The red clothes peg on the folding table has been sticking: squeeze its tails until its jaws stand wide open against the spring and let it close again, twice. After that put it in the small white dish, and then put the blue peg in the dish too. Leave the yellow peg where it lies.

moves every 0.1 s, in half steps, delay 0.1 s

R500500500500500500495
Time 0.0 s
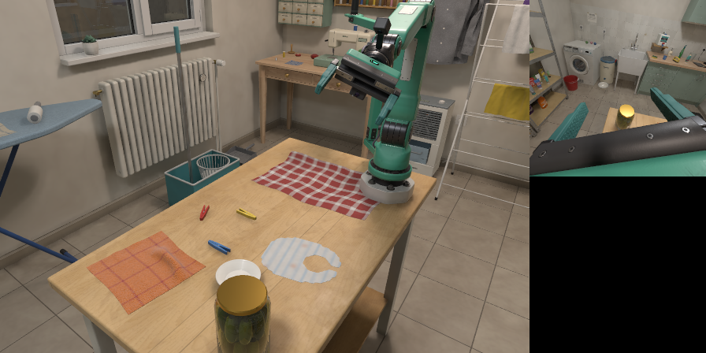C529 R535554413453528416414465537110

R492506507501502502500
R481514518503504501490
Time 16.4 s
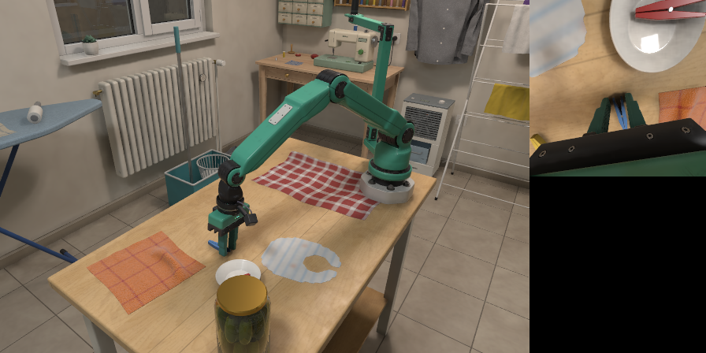C529 R473667449491599495442491419017

hold
R500494500
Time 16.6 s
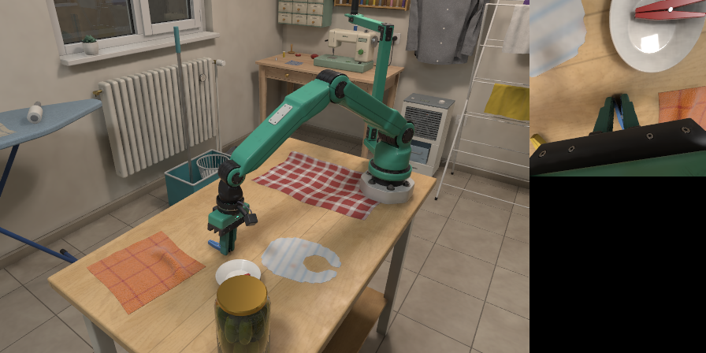C529 R473667449491599495442491419015

R499484498
R500466496500498500500
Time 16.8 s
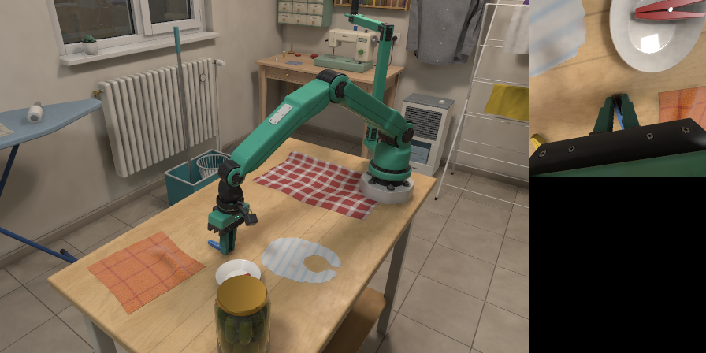C529 R473667449492599495442491419015

R502448492
R505440488
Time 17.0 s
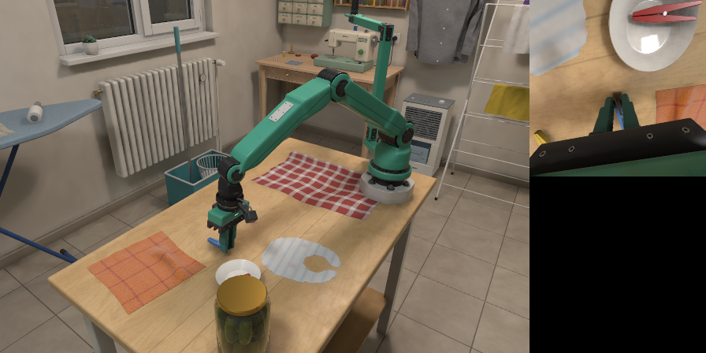C529 R473664449492599495443491419015

R505446485500498500500
R504462486
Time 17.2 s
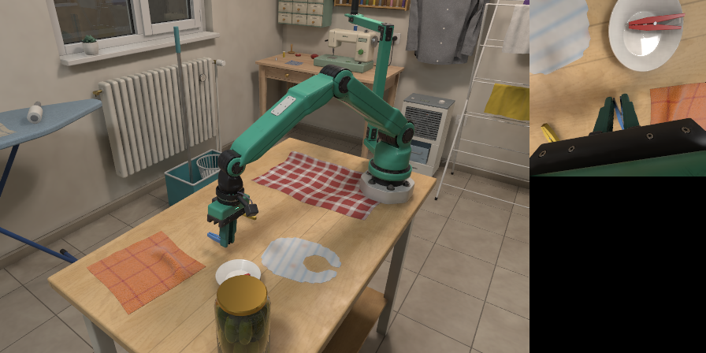C529 R473658448491599494443491418015

R504480491500498500500
hold
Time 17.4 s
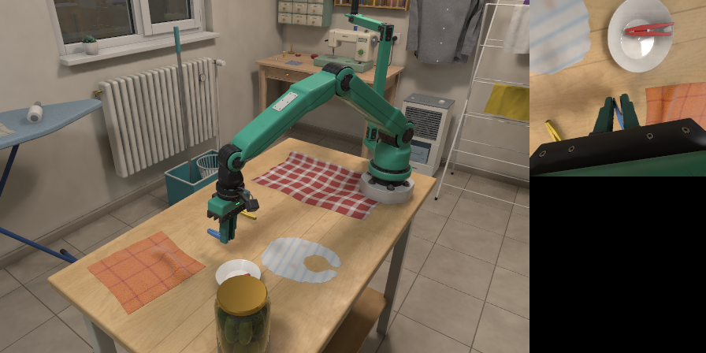C529 R474655447492599494444491418015

hold
R500500500
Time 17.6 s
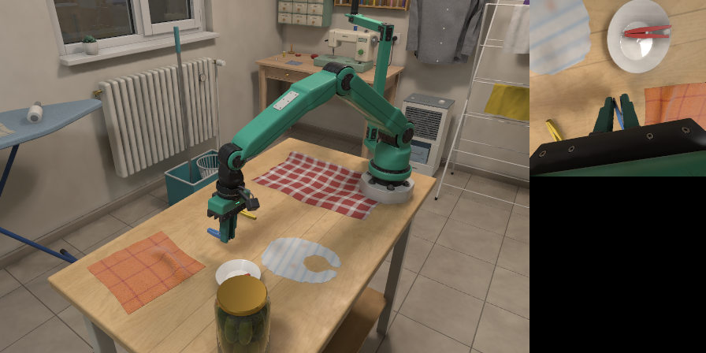C529 R474655446491599494444490418015

hold
R500500496498504501500
R500496488495514503500
R501492478489530509500
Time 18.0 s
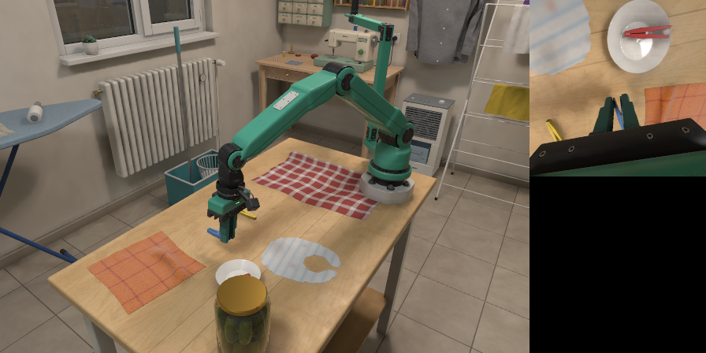C529 R474655446491599494443490418015

R498488469480546517500
R498488464468556521500
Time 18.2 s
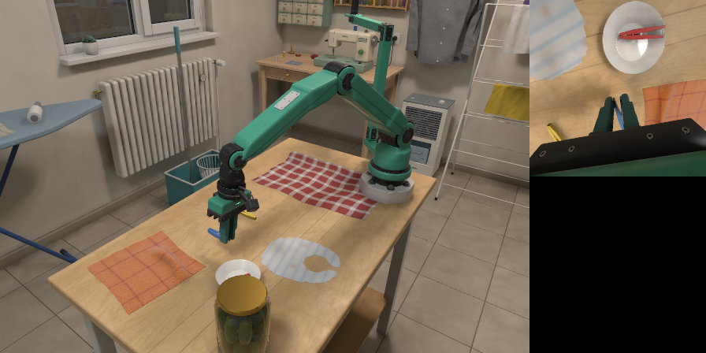C529 R474654445489599493438487422015

R497486463460562523500
R498484464455564522500
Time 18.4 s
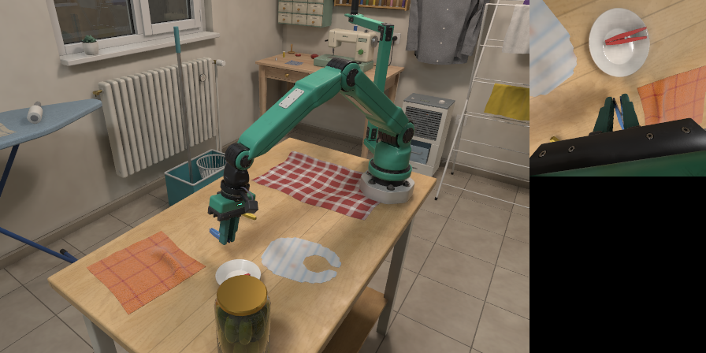C529 R474653442481597487428478435015

R498484464451564519500
R498484464451564511500
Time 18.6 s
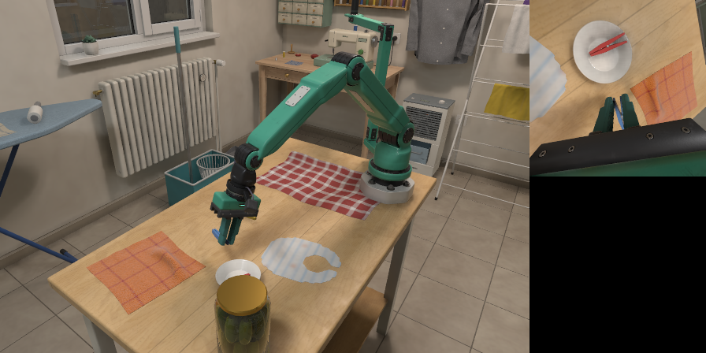C529 R473652438471594479419465453015

R500486465451564503500
R501486467454564492500
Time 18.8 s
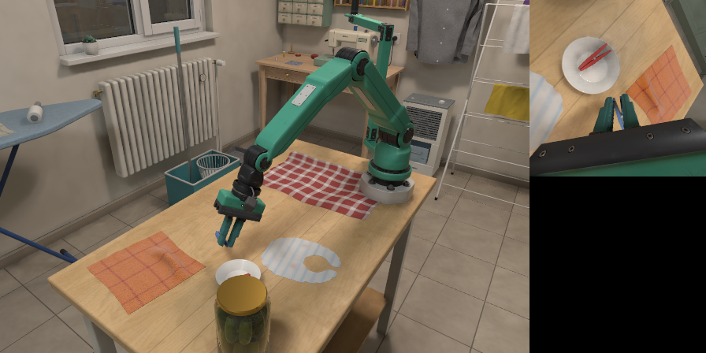C529 R473651435462588472414455475015

R506488466458566480500
R505488465461566474500
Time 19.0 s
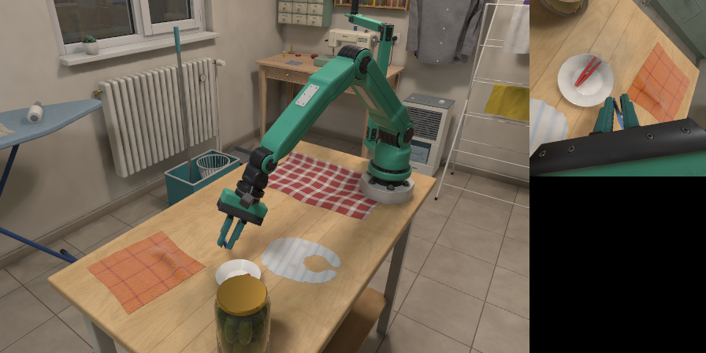C529 R473650433457584467411455499015

R506490464464566470500
R506492464465562472500
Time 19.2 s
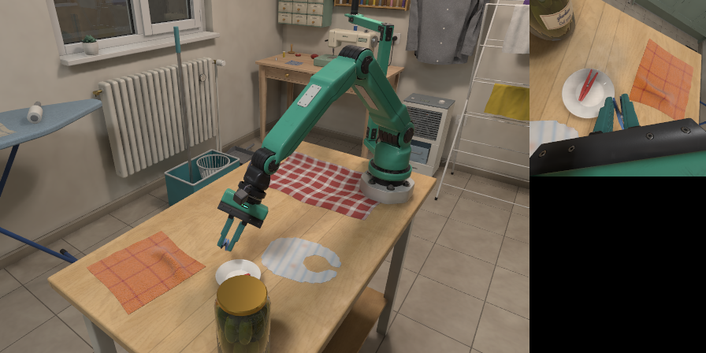C529 R474648429457584466410465527015

R506496464469558474500
R507498468475546477500
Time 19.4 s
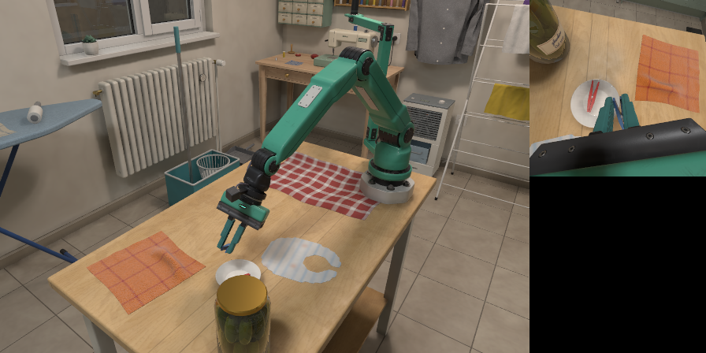C529 R474648427458584465413473542015

R506502475483534482500
R503500482489520490500
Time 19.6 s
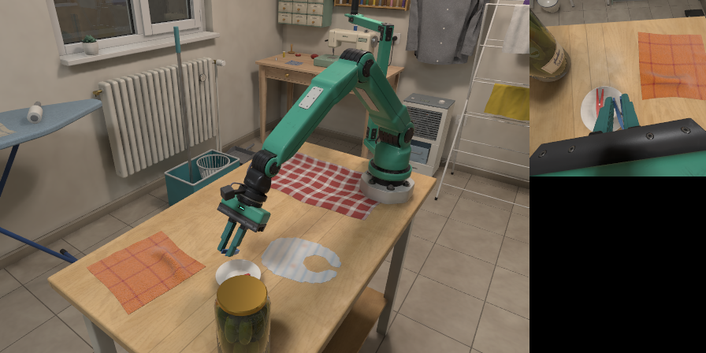C529 R475648424458584465419484557015

hold
R500500496497504499500
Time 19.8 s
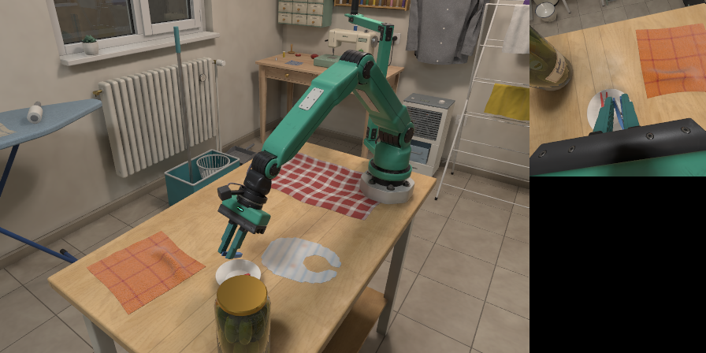C529 R475648422459584465423489563015

hold
hold
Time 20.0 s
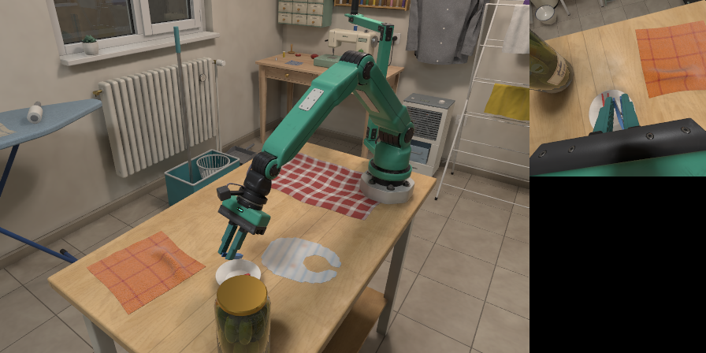C529 R475648421459584464424490565015

hold
R499510498
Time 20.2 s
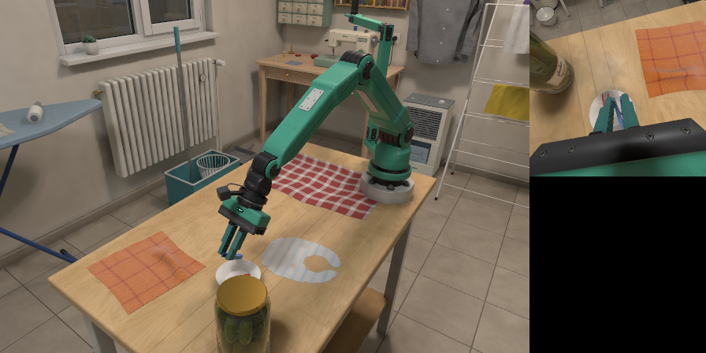C529 R475648421459584464425491565015

R496520498
R495532496
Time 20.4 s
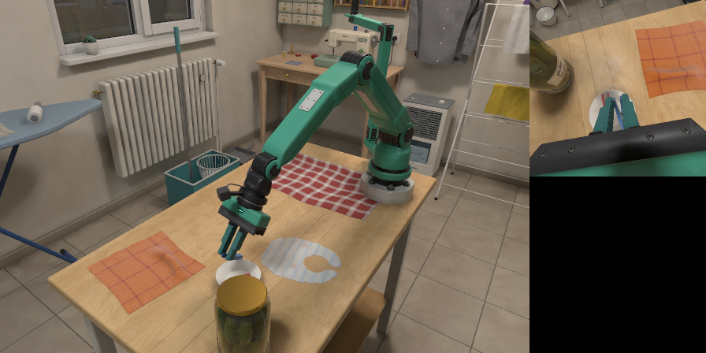C529 R475648421459584464425491565015

R494538494
R493540492
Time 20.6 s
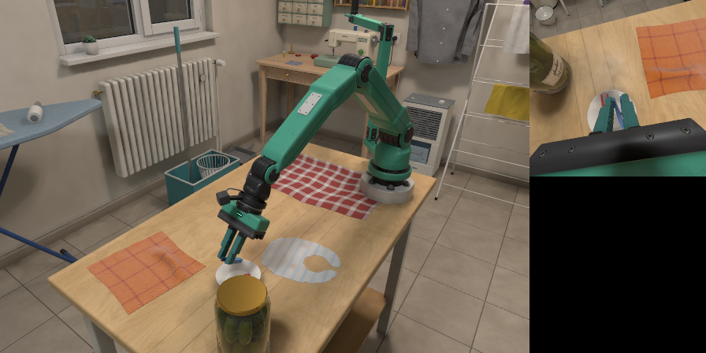C529 R474651421459584464424491565015

R491540489
R491536489
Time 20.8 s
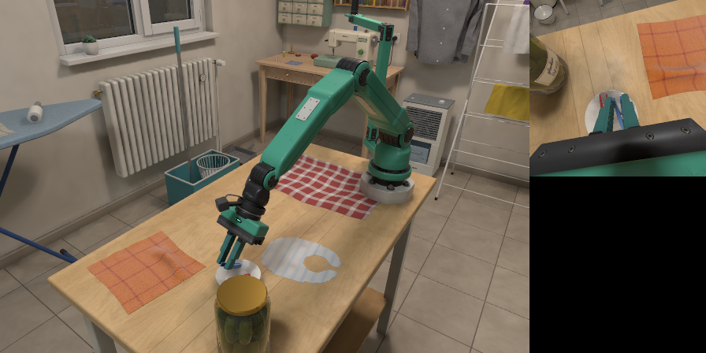C529 R474655420459584464424491565015

R492534491
R494528494
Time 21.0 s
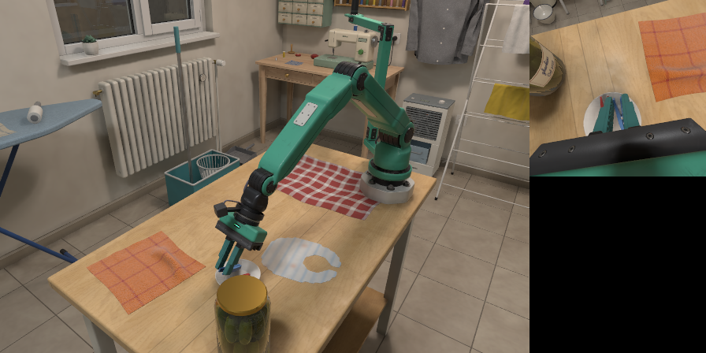C529 R473658419459584464424491565015

R498520497500500500506
R499510498
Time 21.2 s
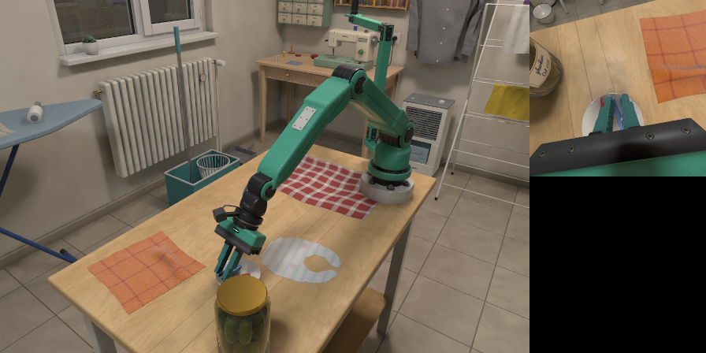C529 R472660418459584464424491565015

hold
hold
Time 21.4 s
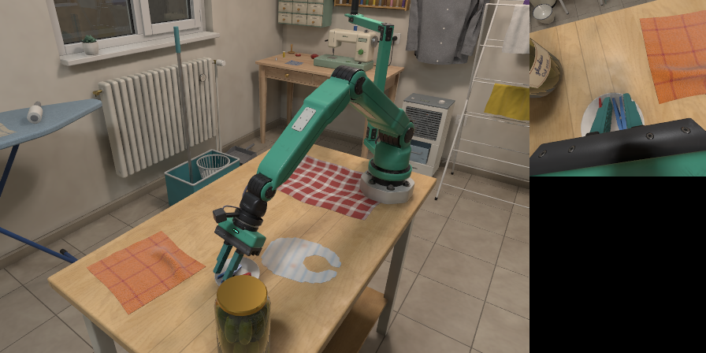C529 R472660418459583464425491565021

hold
hold
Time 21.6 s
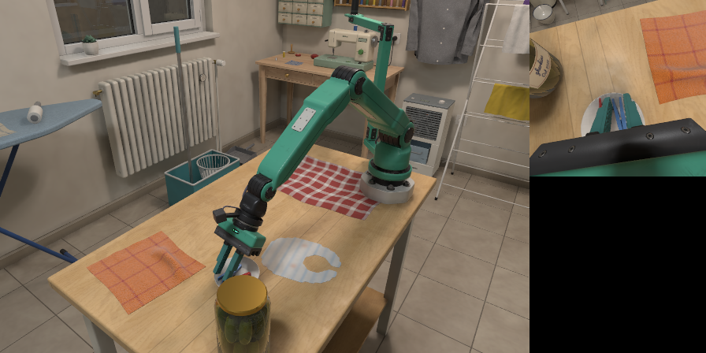C529 R472660418459583464425491565021

hold
hold
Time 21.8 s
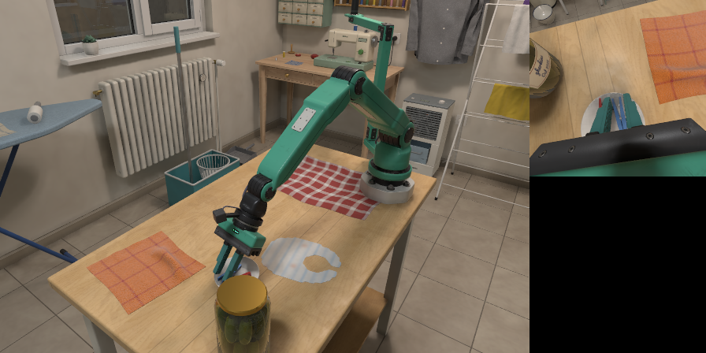C529 R472660418458583464425491565021

hold
hold
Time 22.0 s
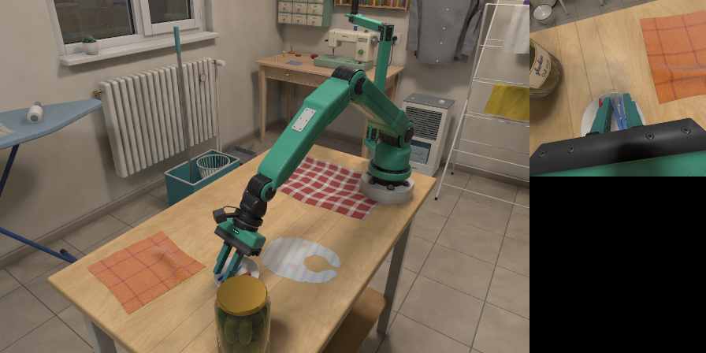C529 R472660418458583464425491565021

hold
hold
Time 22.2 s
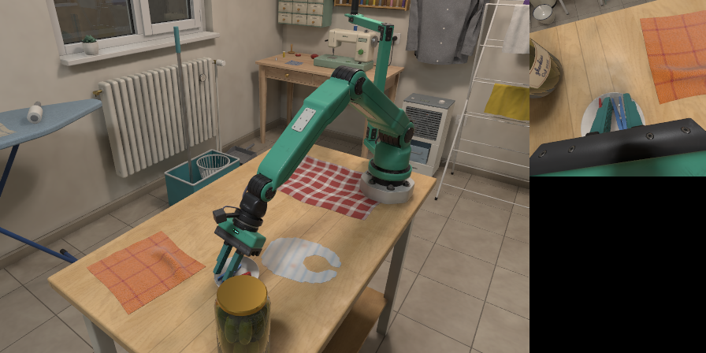C529 R472660418459583464425491565021

hold
hold
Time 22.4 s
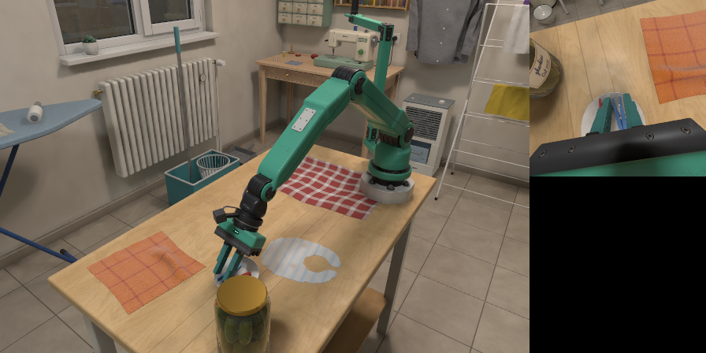C529 R472660418459583464425491565021

R502494503
R506478506502500499519
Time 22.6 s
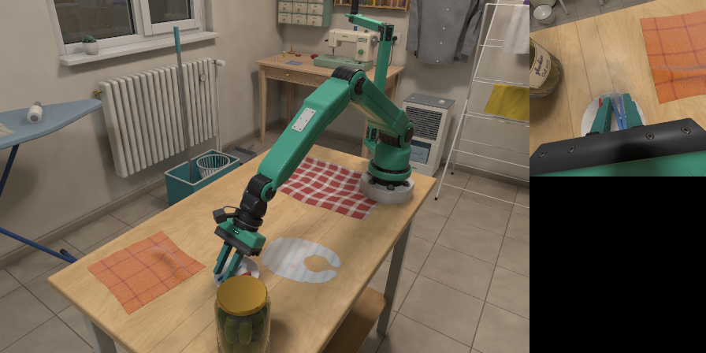C529 R472660418459583464425491565021

R508450509
R511426510500500500540
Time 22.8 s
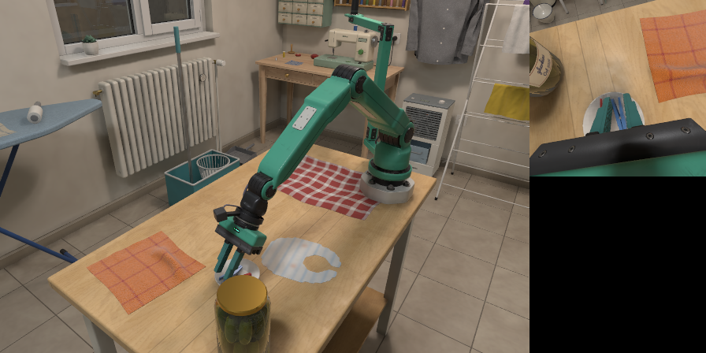C529 R473658419459584464424491565021

R512412512500500500540
R512406512500500500540
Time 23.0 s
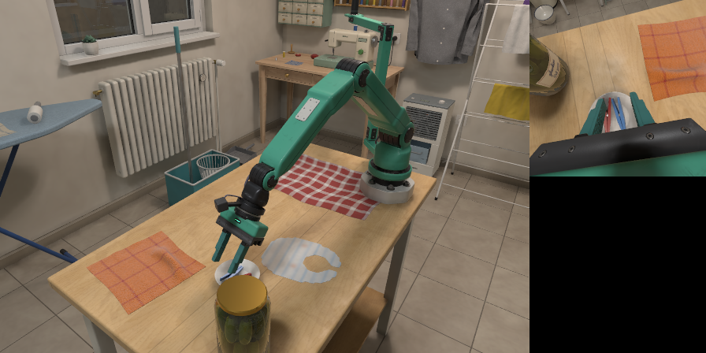C529 R474652420459584464424491565053

R511404510500500500540
R510410508500500500528
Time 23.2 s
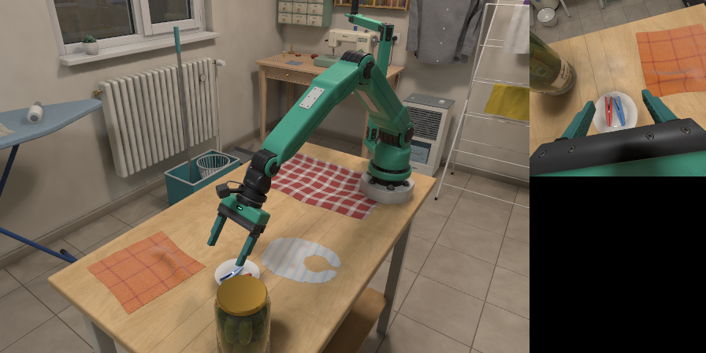C529 R475644421459584464424491565092

R506426506
R505446504
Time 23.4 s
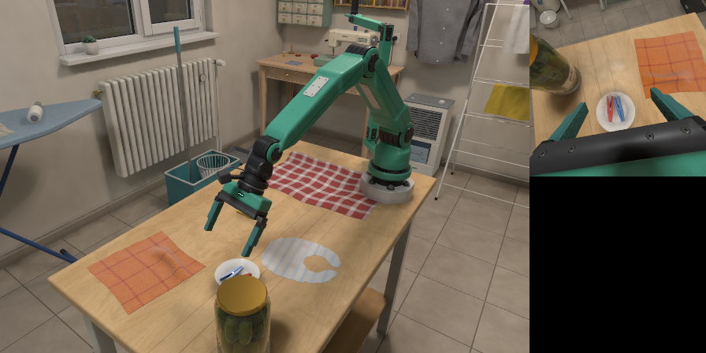C529 R476636421459584464424491565110

R504470502
R501486502
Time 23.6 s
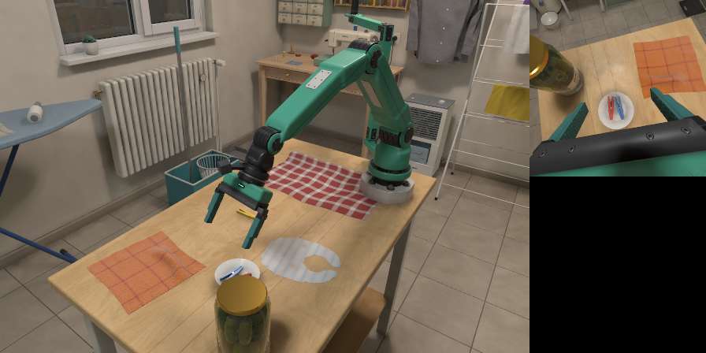C529 R476631422459584464424491565110

R500496500
hold
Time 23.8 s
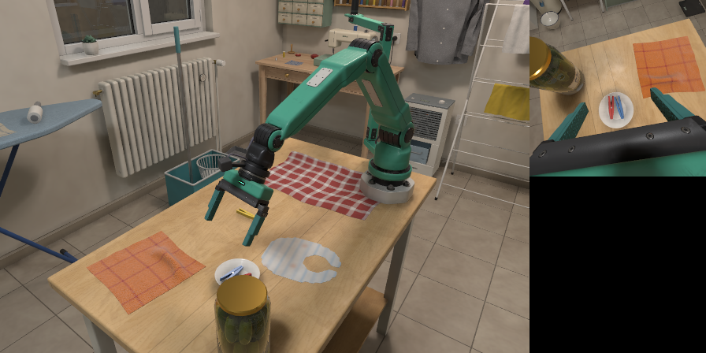C529 R476630422459584464424491565110

hold
hold
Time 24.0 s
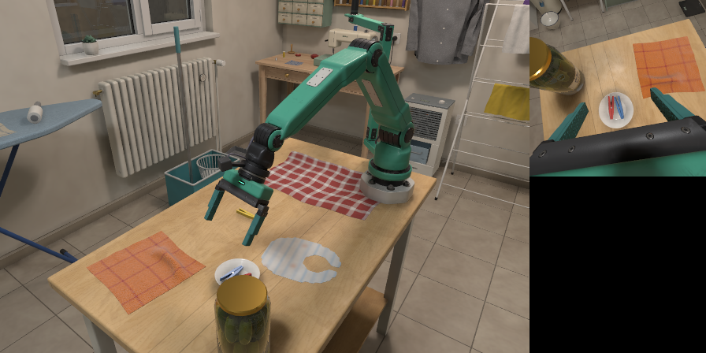C529 R476630422459584464424491565110

hold
hold
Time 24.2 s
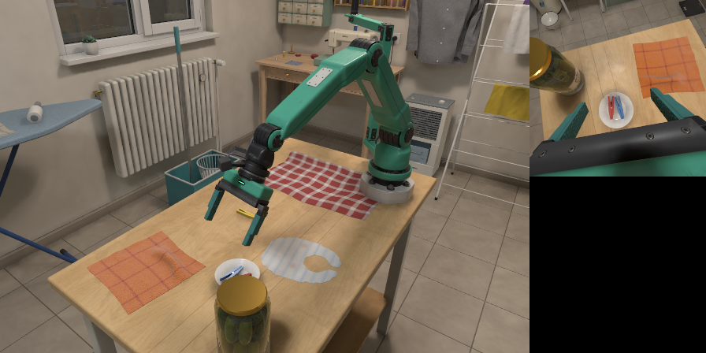C529 R476630422459584464424491565110

hold
hold
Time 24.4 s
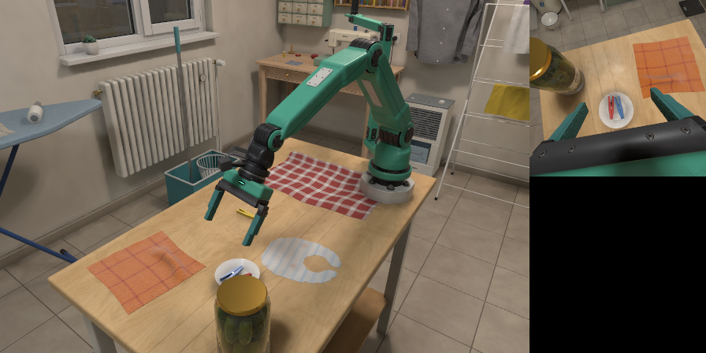C529 R476630422459584464424491565110

hold
hold
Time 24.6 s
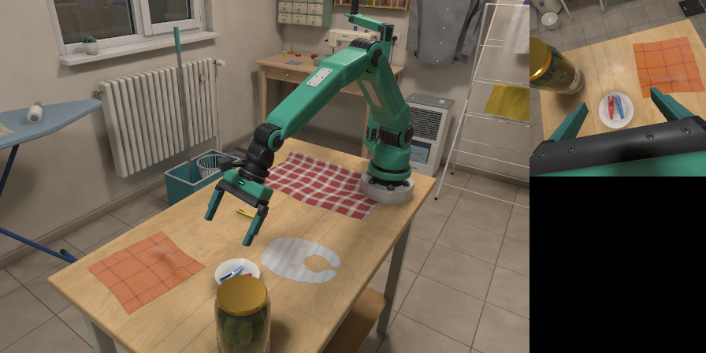C529 R476630422459584464424491565110

done
